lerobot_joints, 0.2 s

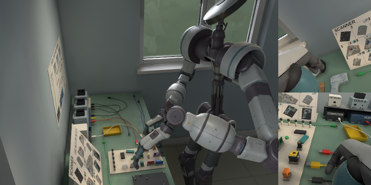R joints -25 36 -24 128 -18 -54 91, 319 -175 744, 18 37 -91, 86 -51 -4, 10, tips 24 36 133, 26 80 135, 9 54 93. L joints 42 57 -38 123 41 -81 48, 604 273 1052, 0 0 -100, -100 0 0, 119, tips 21 13 152, 30 -130 154, 6 -130 154. Torso joints 569. Base. Camera 1069 1058 1911, -40 -78 -49, -89 46 1
{"right_j1.pos": -24.6, "right_j2.pos": 36.2, "right_j3.pos": -24.5, "right_j4.pos": 128.0, "right_j5.pos": -17.5, "right_j6.pos": -54.2, "right_j7.pos": 90.5, "right_grip.pos": 9, "right_thumb_x.pos": 24.1, "right_thumb_y.pos": 36.5, "right_thumb_z.pos": 133.2, "right_index_x.pos": 25.9, "right_index_y.pos": 80.1, "right_index_z.pos": 135.1, "right_middle_x.pos": 8.8, "right_middle_y.pos": 54.5, "right_middle_z.pos": 92.6, "left_j1.pos": 41.8, "left_j2.pos": 57.0, "left_j3.pos": -38.0, "left_j4.pos": 122.8, "left_j5.pos": 40.5, "left_j6.pos": -80.8, "left_j7.pos": 48.2, "left_grip.pos": 100, "left_thumb_x.pos": 21.4, "left_thumb_y.pos": 13.5, "left_thumb_z.pos": 151.9, "left_index_x.pos": 29.9, "left_index_y.pos": -129.6, "left_index_z.pos": 153.6, "left_middle_x.pos": 5.8, "left_middle_y.pos": -130.1, "left_middle_z.pos": 154.5, "t1.pos": 569.0, "forward.pos": 0.0, "left.pos": 0.0, "turn_left.pos": 0.0}

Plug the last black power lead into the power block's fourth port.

{"right_j1.pos": -24.2, "right_j2.pos": 36.0, "right_j3.pos": -24.6, "right_j4.pos": 127.6, "right_j5.pos": -17.4, "right_j6.pos": -54.1, "right_j7.pos": 90.4, "right_grip.pos": 9, "right_thumb_x.pos": 24.2, "right_thumb_y.pos": 36.5, "right_thumb_z.pos": 133.2, "right_index_x.pos": 25.2, "right_index_y.pos": 79.9, "right_index_z.pos": 135.0, "right_middle_x.pos": 8.8, "right_middle_y.pos": 54.6, "right_middle_z.pos": 92.5, "left_j1.pos": 41.8, "left_j2.pos": 57.0, "left_j3.pos": -38.0, "left_j4.pos": 122.8, "left_j5.pos": 40.5, "left_j6.pos": -80.8, "left_j7.pos": 48.2, "left_grip.pos": 100, "left_thumb_x.pos": 21.3, "left_thumb_y.pos": 13.5, "left_thumb_z.pos": 151.9, "left_index_x.pos": 30.0, "left_index_y.pos": -129.6, "left_index_z.pos": 153.6, "left_middle_x.pos": 5.8, "left_middle_y.pos": -130.1, "left_middle_z.pos": 154.5, "t1.pos": 568.9, "forward.pos": 0.0, "left.pos": 0.0, "turn_left.pos": 0.0}
